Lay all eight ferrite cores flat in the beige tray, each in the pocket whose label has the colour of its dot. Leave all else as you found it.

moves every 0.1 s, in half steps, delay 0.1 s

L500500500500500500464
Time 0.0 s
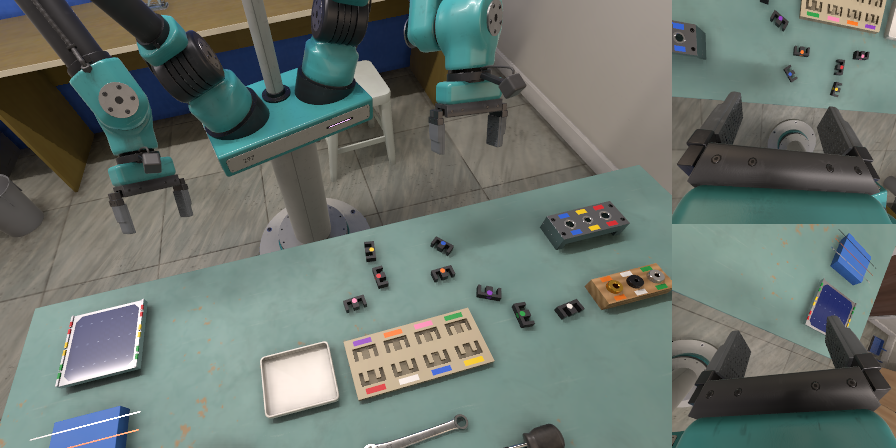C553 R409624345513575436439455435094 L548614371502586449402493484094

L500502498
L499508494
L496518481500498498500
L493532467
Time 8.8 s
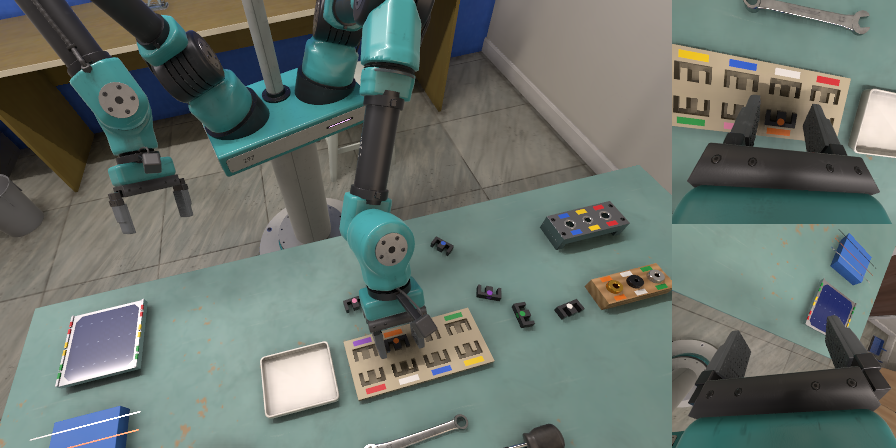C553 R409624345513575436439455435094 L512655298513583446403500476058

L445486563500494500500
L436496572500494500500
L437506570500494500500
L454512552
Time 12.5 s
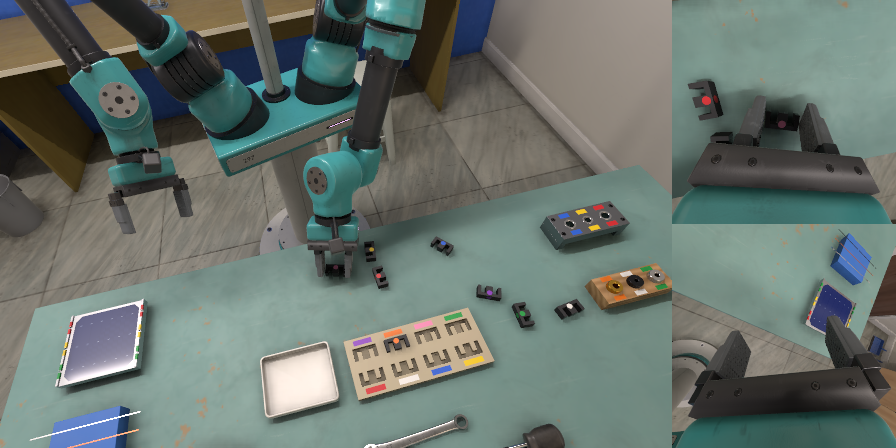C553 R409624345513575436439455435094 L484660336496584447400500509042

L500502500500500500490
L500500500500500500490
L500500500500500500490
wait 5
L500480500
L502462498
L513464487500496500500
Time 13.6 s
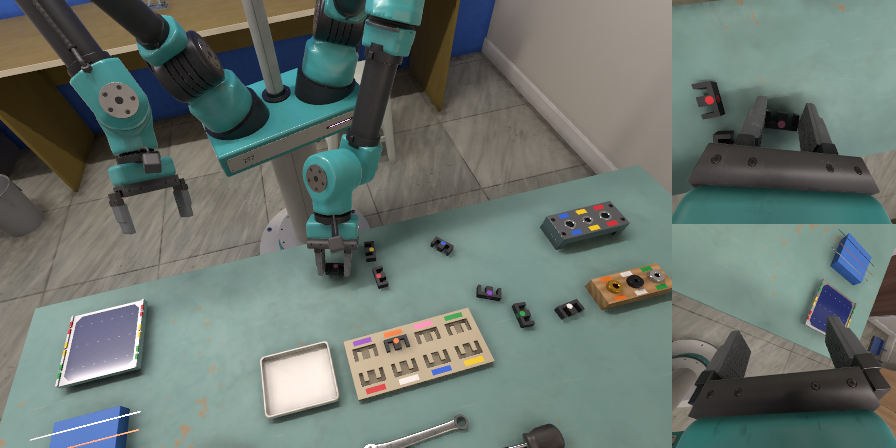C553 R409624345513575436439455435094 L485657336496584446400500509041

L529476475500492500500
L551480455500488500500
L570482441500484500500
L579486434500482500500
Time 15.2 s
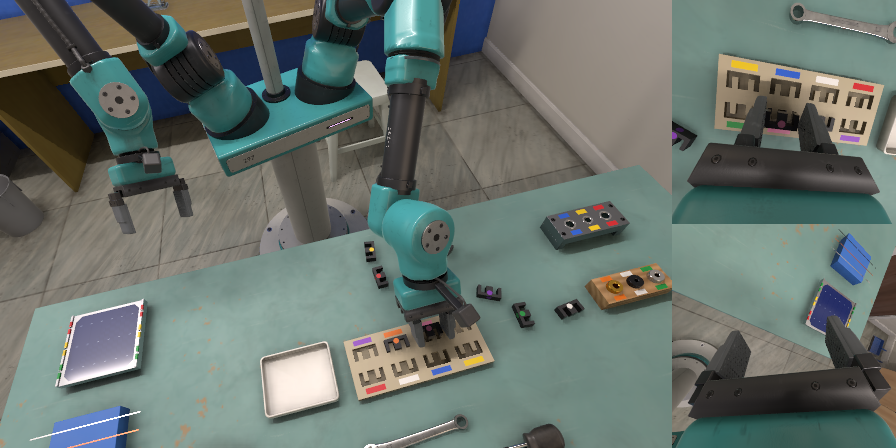C553 R409624345513575436439455435094 L527654301513584448403500476041

hold
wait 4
L500506500
L500512500
L502514500
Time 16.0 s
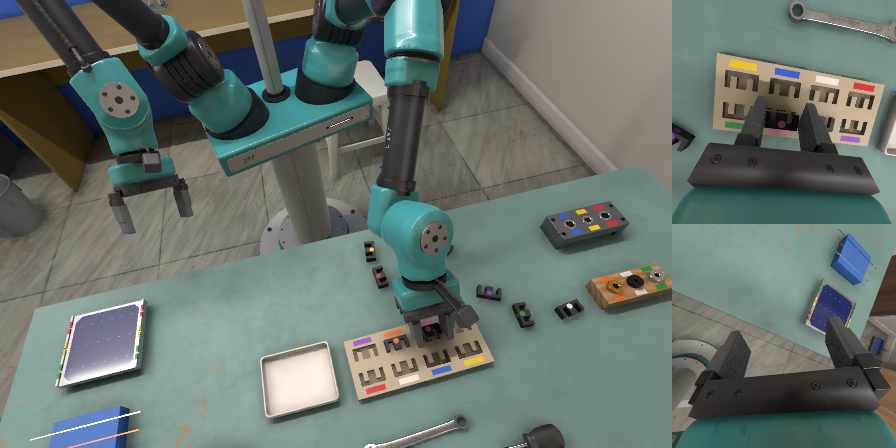C553 R409624345513575436439455435094 L527655301513584448403500476041

L500512500
L500514500
L500514500
hold
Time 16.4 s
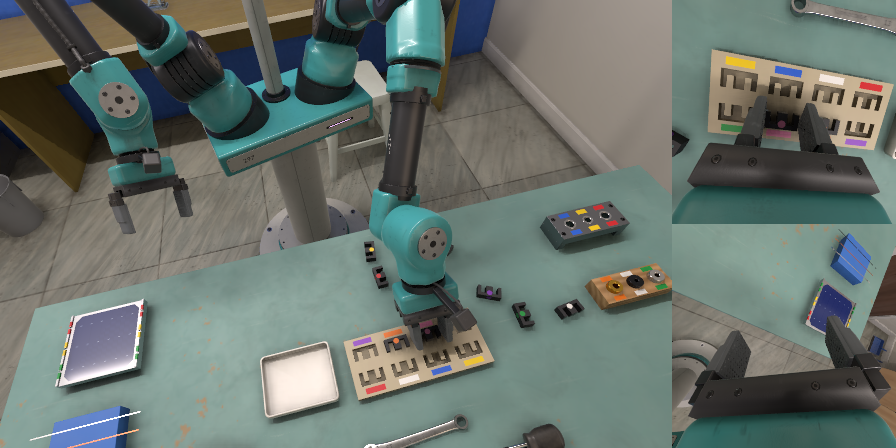C553 R409624345513575436439455435094 L527658301513585448403501477041

L500502500
hold
hold
L500500500500500500510
L500500500500500500506
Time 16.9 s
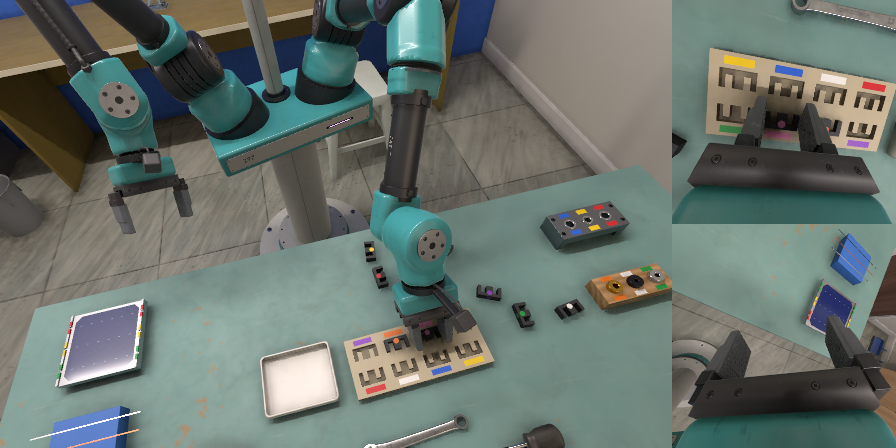C553 R409624345513575436439455435094 L527659301513584448403500476042

hold
hold
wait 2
L500488500
L504476500500500500511
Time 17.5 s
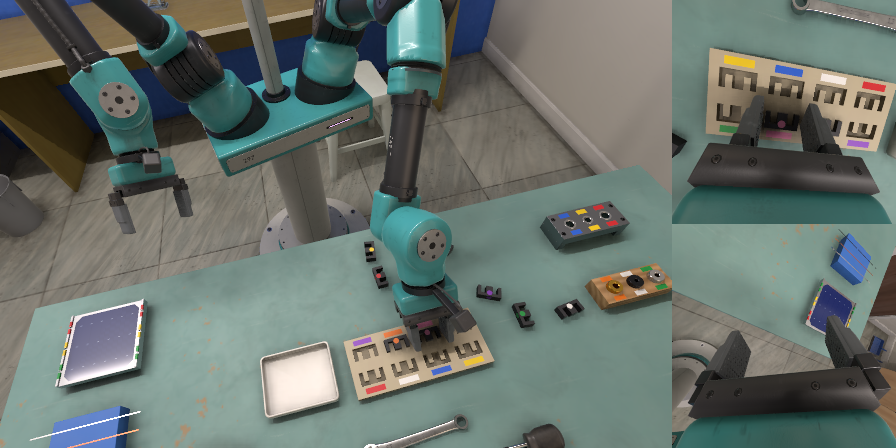C553 R409624345513575436439455435094 L527659301513584448403500476047

L518476504500498500500
L536486506
L565490511500496500500
L591488515
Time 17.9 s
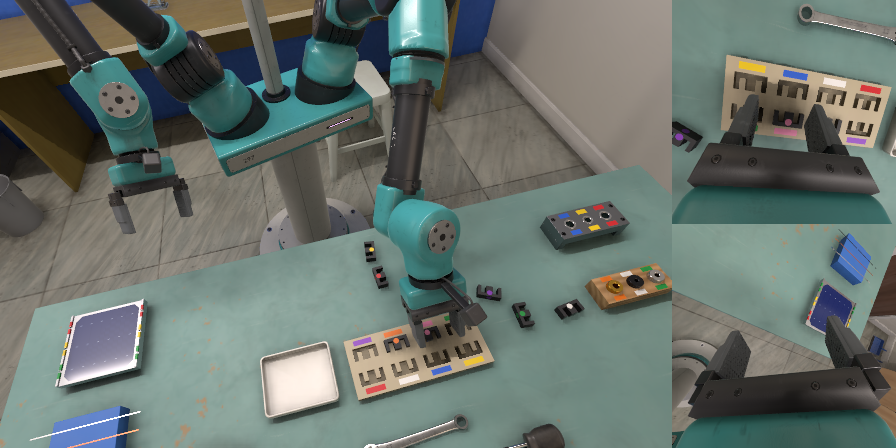C553 R409624345513575436439455435094 L531655301513584448403501476058

L603488517502496502500
L601494516502496502500
L605498519502494500500
L605498519
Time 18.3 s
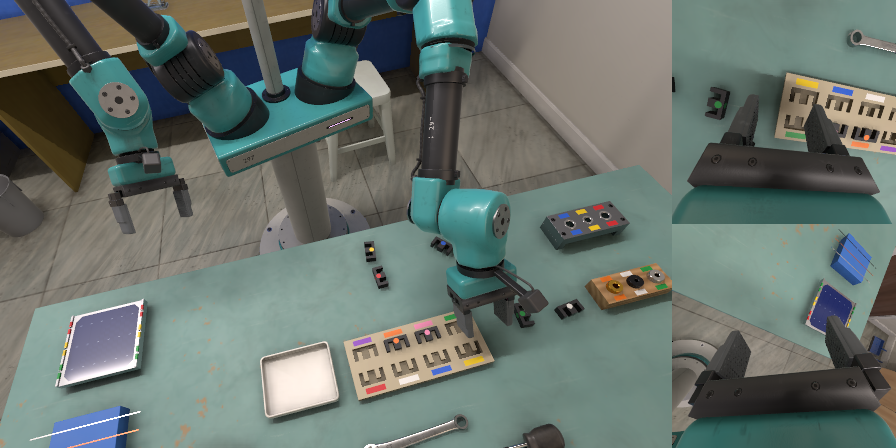C553 R409624345514575436439455435094 L552653305514585449404499473058

L603500517500496500500
L603504517502494500500
L605506517502494498500
L597508516502496498500
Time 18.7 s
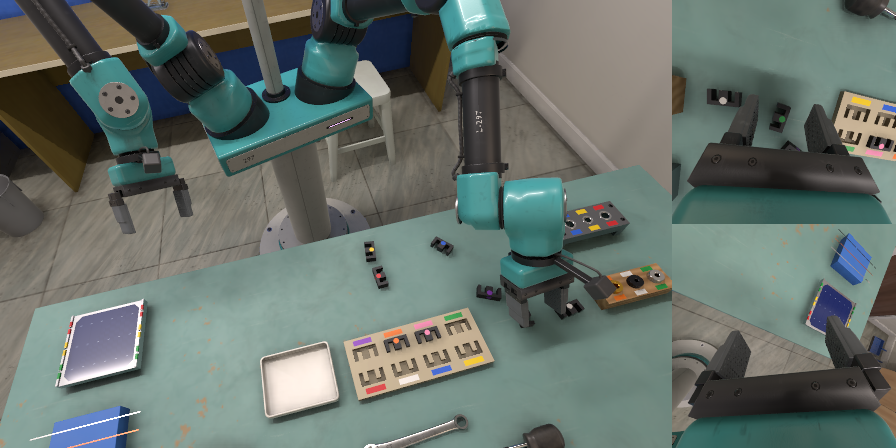C553 R409624345514575436439455435094 L575653309515585450405499469058

L577512514502496500500
L550512507
L524506502
hold
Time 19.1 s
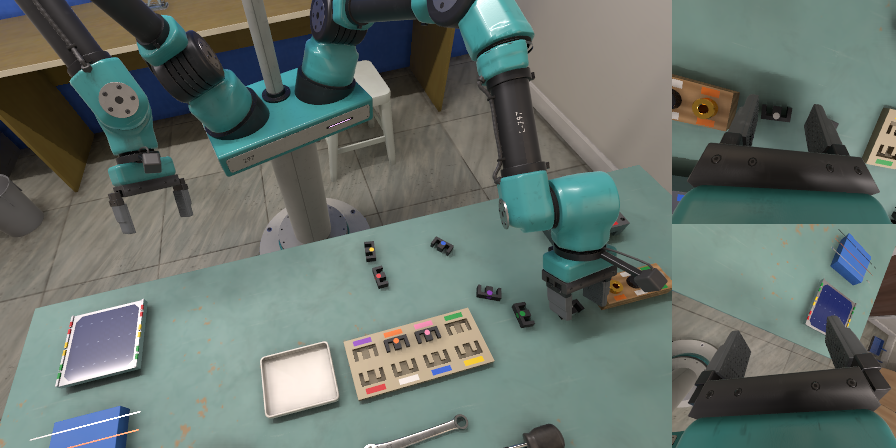C553 R409624345513575436439455435094 L591655312517586452406500467058

hold
hold
hold
L500508498
L503518494
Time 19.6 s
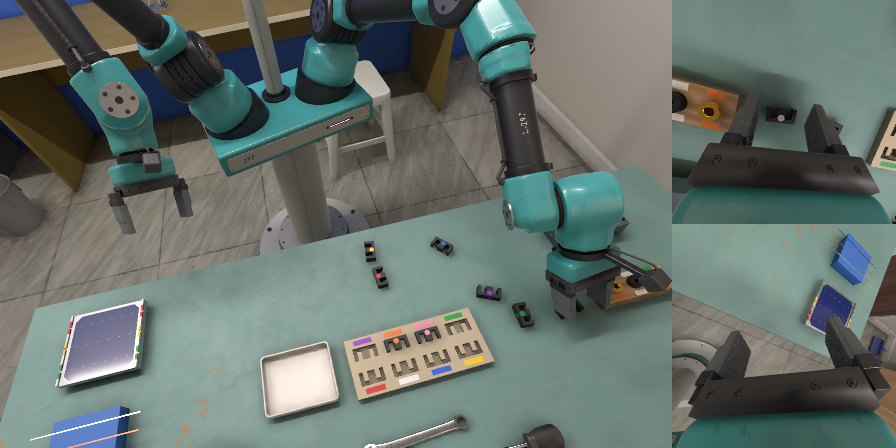C553 R409624345513575436439455435094 L592655312517586452406500467058

L502522496
L500520498500500500490
L500512500
hold
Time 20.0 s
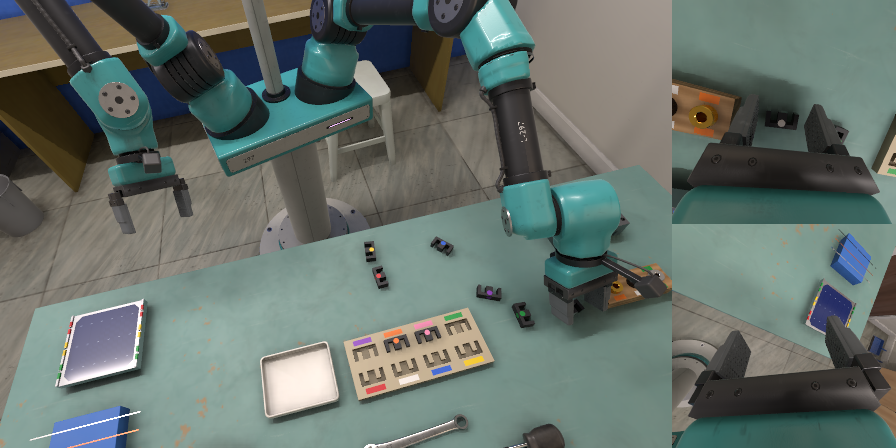C553 R409624345513575436439455435094 L592659311517586452406500467058

hold
L500500500500500500460
L500500500500500500460
L500502500500500500460
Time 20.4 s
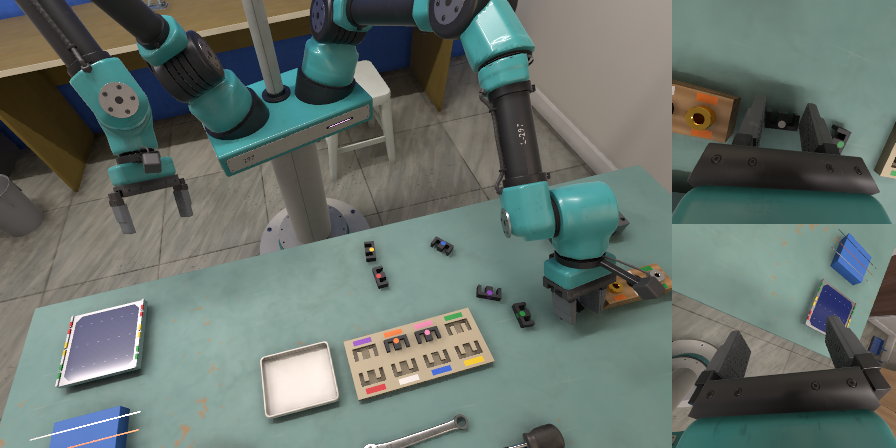C553 R409624345513575436439455435094 L592660311517586452406500467042

L500502500500500500490
L500502500500500500490
L500502500500500500490
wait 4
L500478500
L498456500
L494460501500496500500
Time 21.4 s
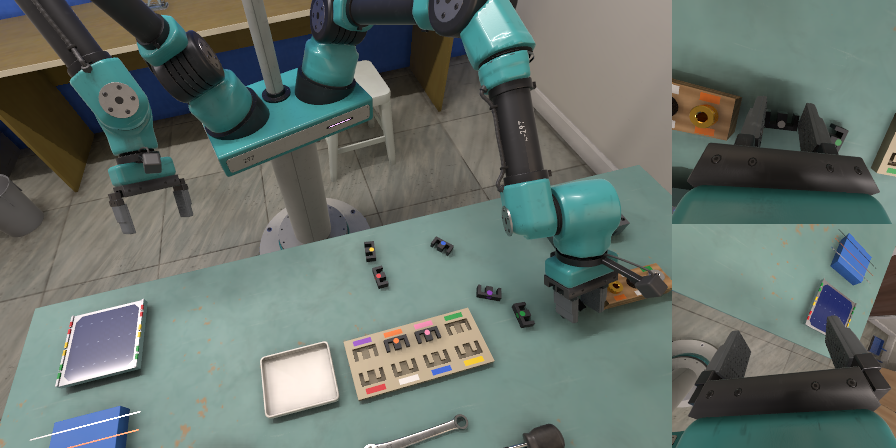C553 R409624345513575436439455435094 L592657311517586452406500467041

L489482505500490500500
L479492510500484500500
L468490515500478500500
L460492516500474500500
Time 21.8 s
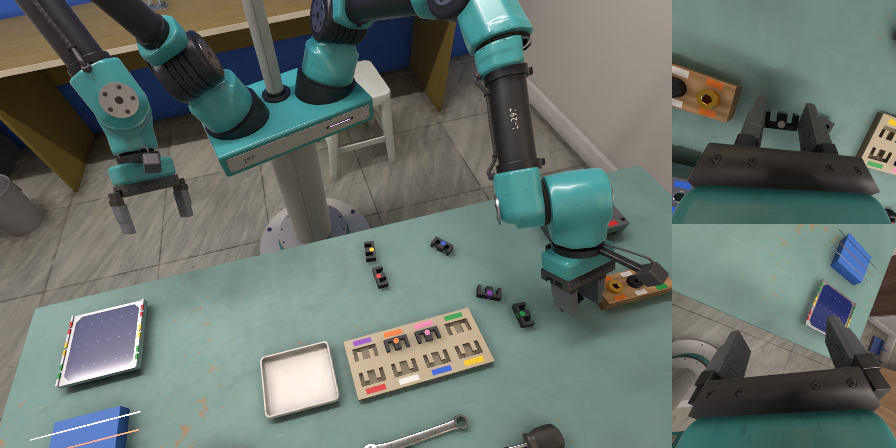C553 R409624345513575436439455435094 L589652313521586453409500458041

L456494518500472500500
L452498521500468500500
L445500525500464500500
L443500524498462500500
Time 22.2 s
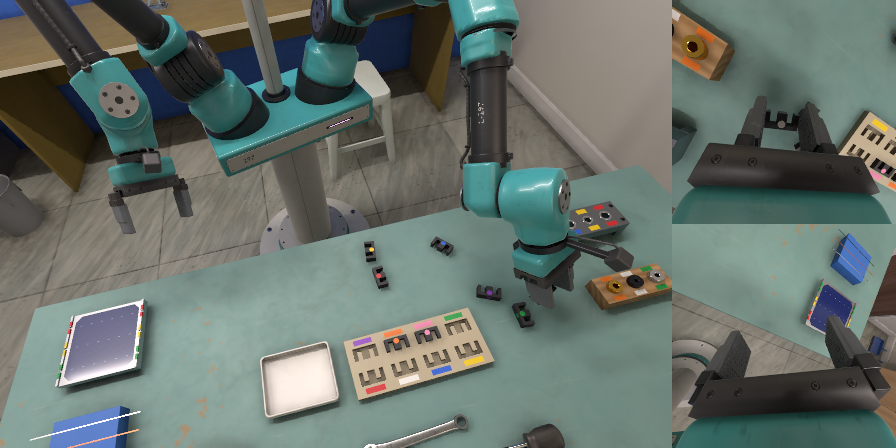C553 R409624345513575436439455435094 L579652317532586460421500439041

L443500526500460502500
L443502526500460502500
L443502526500460500500
L441504526500460500500
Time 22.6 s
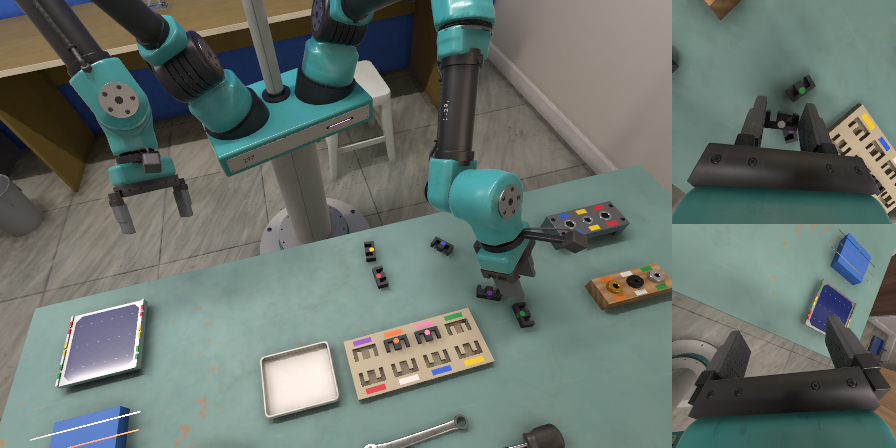C553 R409624345513575436439455435094 L566652323542586470442499418041

L439504526502462500500
L439506528502462500500
L441506528500460500500
L441510528500460500500
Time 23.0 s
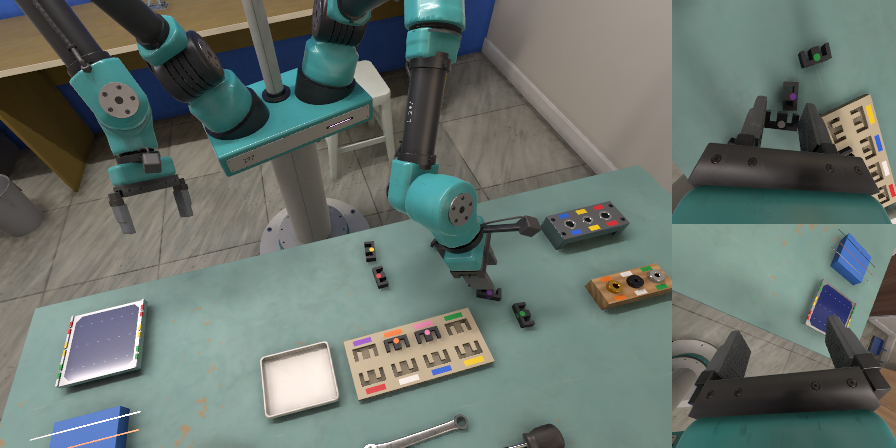C553 R409624345513575436439455435094 L553653329549586483469499405041

L443512524502464500500
L454510519502472500500
L471510513500482500500
L487520507500492502500
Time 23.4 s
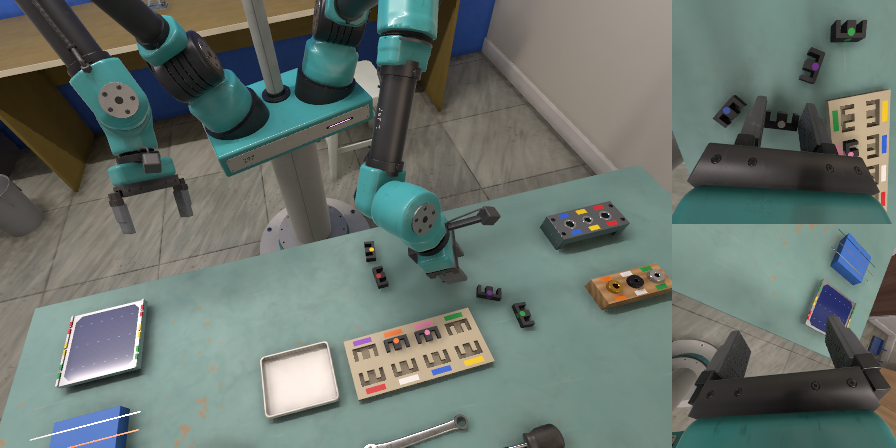C553 R409624345513575436439455435094 L542655334552586496492500400041

L496528502
L500524498
L500514498500500500500
L500506500
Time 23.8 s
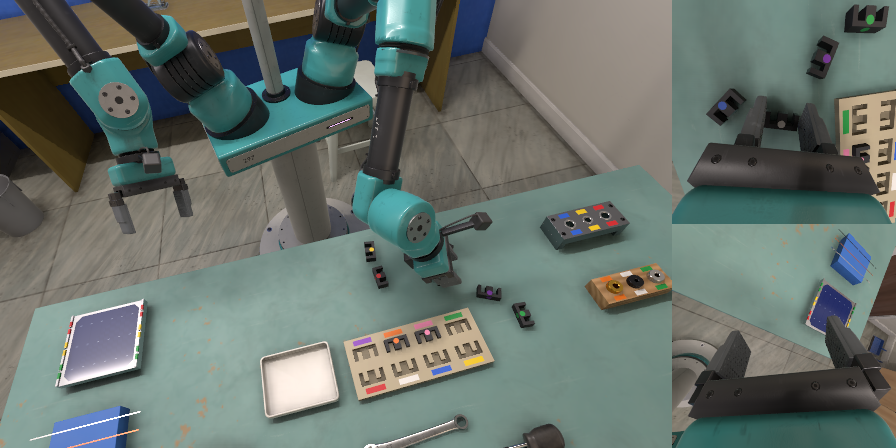C553 R409624345513575436439455435094 L541660334551586497494500400041

hold
hold
L500502500500500500510
L500502500500500500509
hold
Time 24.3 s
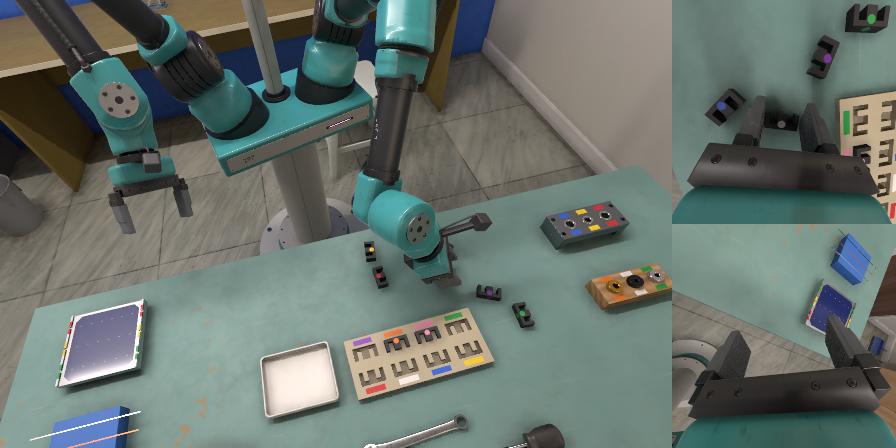C553 R409624345513575436439455435094 L541660334551586497495500400048

hold
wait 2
L500484500
L502468498500500500487
L517464490500504496500
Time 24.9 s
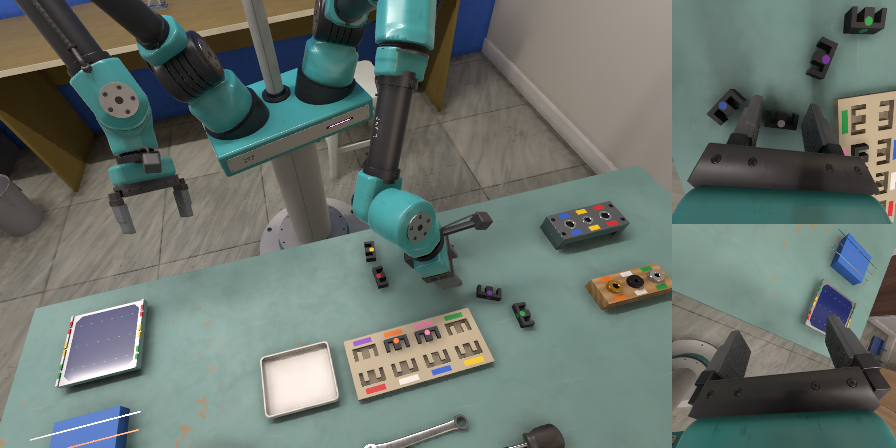C553 R409624345513575436439455435094 L541658334551586497495500400050

L538472478499510492500
L564484464497518486500
L581492454498522482500
L573508459498520484500
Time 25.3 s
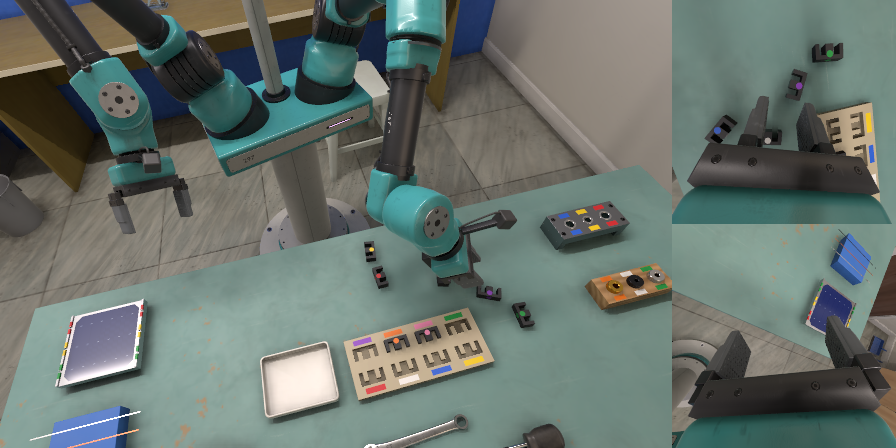C553 R409624345513575436439455435094 L552653328557582491485500401037

L551514471497514490500
L526512485499508494500
L509506495
hold
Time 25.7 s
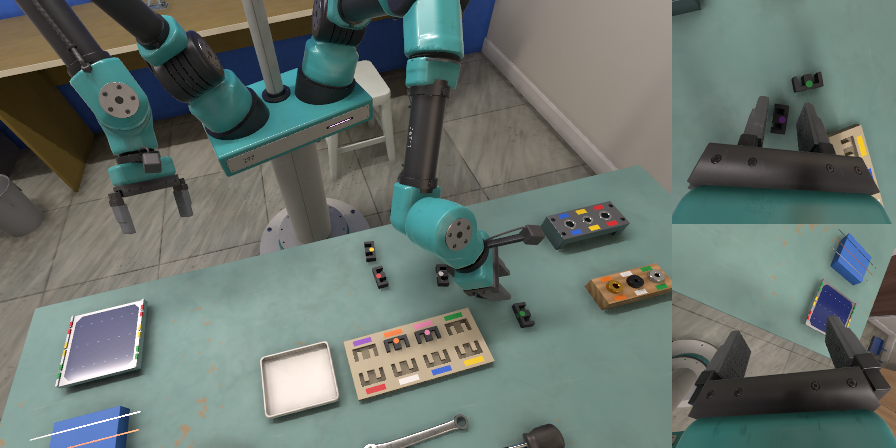C553 R409624345513575436439455435094 L561655323561577485476500403037

hold
hold
L502508500
L504518500500502500500
L504522500
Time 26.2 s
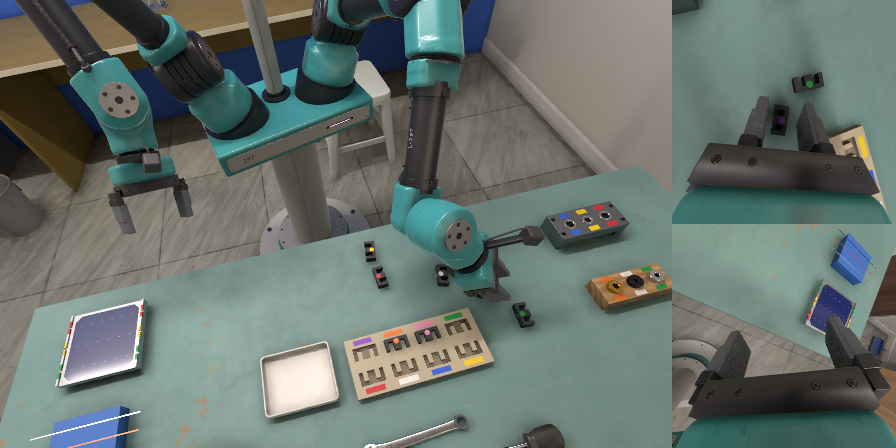C553 R409624345513575436439455435094 L561656323562577485476500403037

L502520500500500500490
L500514500
hold
hold
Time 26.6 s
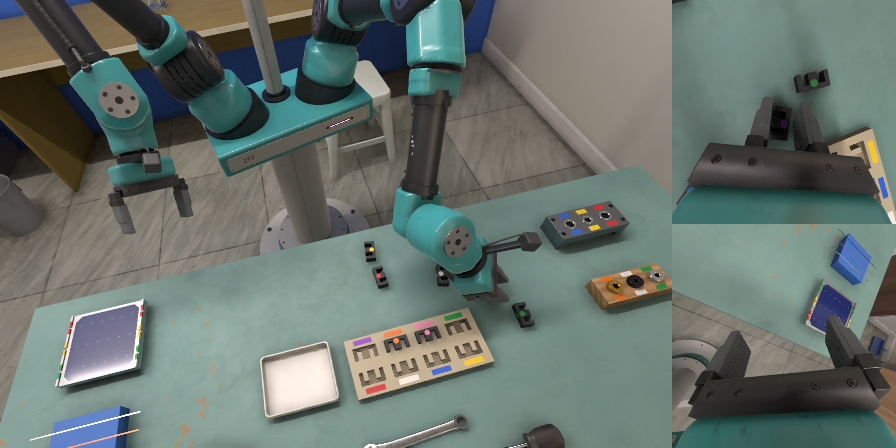C553 R409624345513575436439455435094 L561659323562577485476500403027

L500500500500500500473
hold
hold
hold
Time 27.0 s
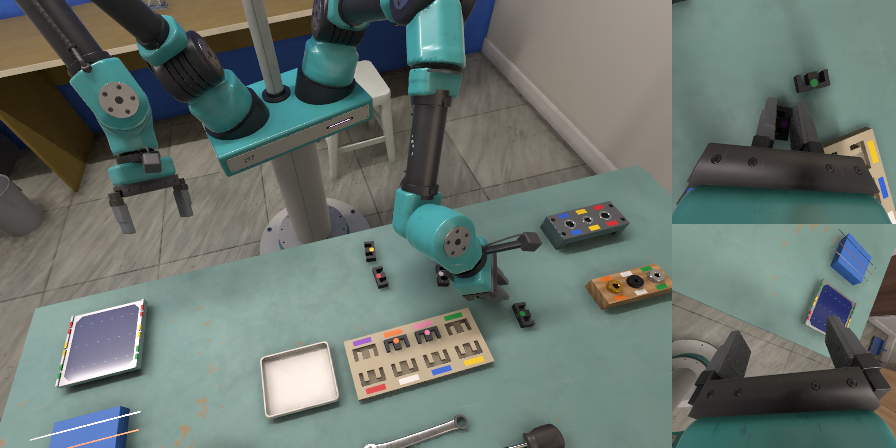C553 R409624345513575436439455435094 L561659323562577485476500403020

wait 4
L500482500
L498464500500502500500
L492468497500510500500
L487482493500518500500
L477490488500526500500
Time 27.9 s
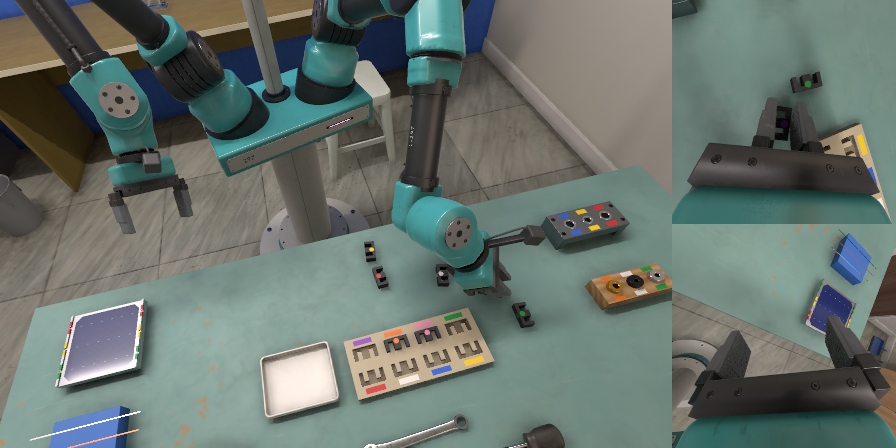C553 R409624345513575436439455435094 L561654323561577483473500404020

L470492483500534500500
L468492483500538500500
L468492483500540502500
L468494483500540502500
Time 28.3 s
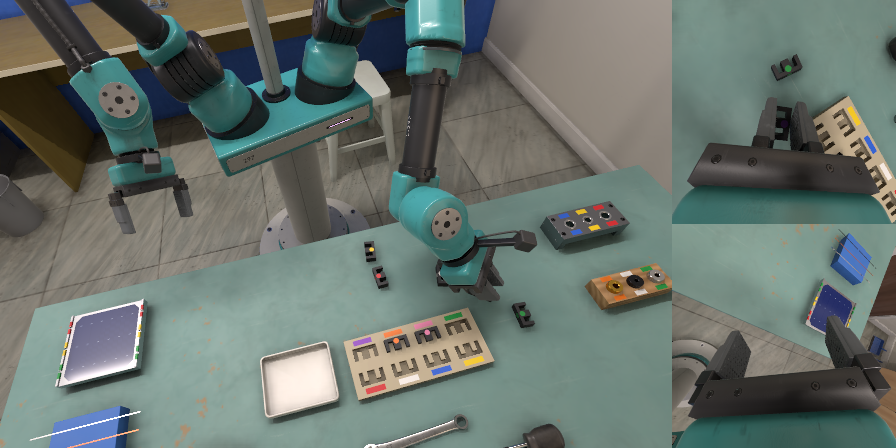C553 R409624345513575436439455435094 L555652319556577469451501413020

L468494483500540502500
L468494483498540500500
L468496483498538500500
L467498485500538502500
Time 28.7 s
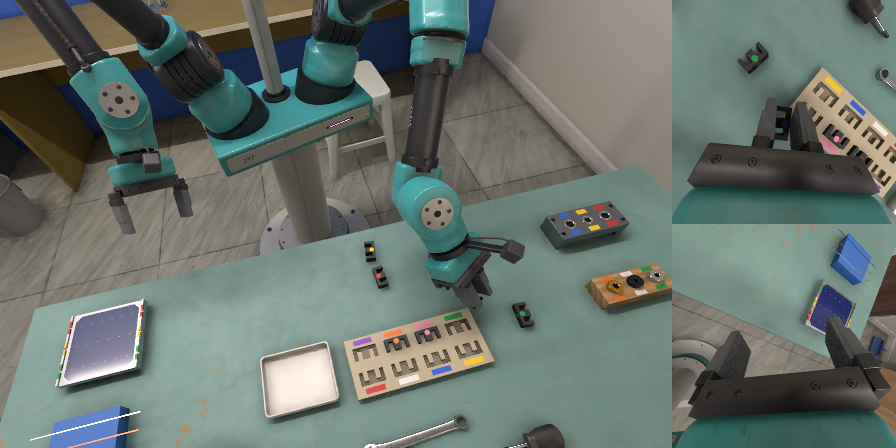C553 R409624345513575436439455435094 L548651315544577454427500432020

L465496484500540502500
L466496482500540500500
L466498482500538500500
L467498485500538502500
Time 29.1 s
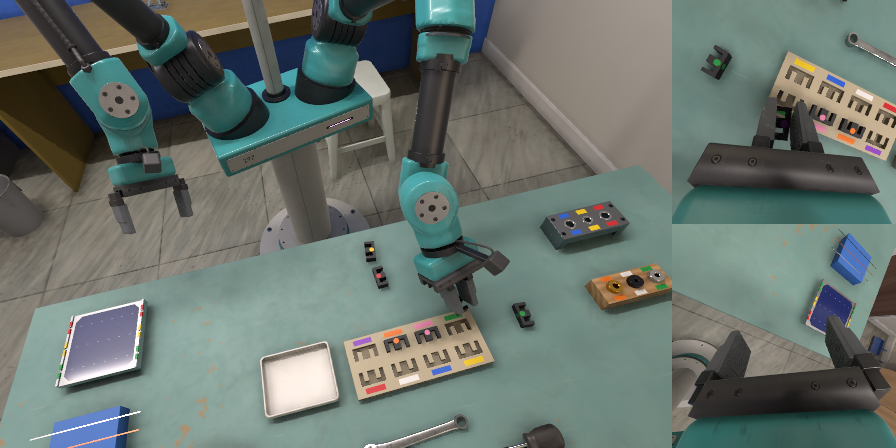C553 R409624345513575436439455435094 L540650312528577443410500456020

L467496485500540502500
L467496485500540500500
L465498486500538500500
L465498486498538502500
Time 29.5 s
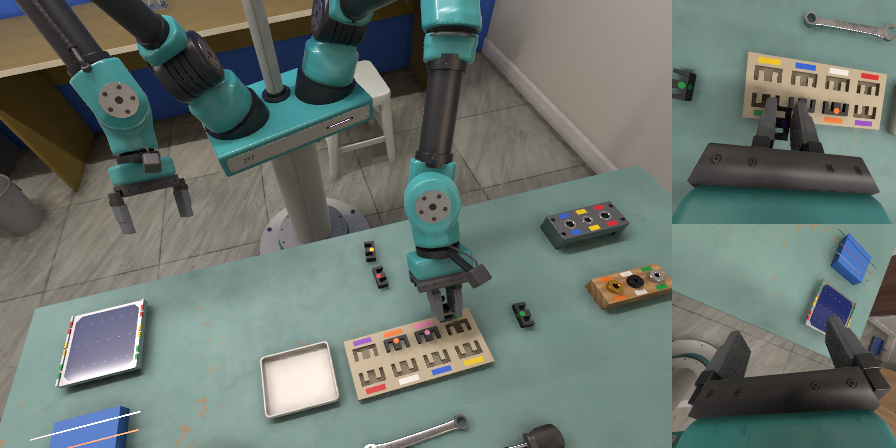C553 R409624345513575436439455435094 L532650308510578438401500484020

L465498486498540502500
L467500487500540500500
L465500484500538500500
L465500486500538502500
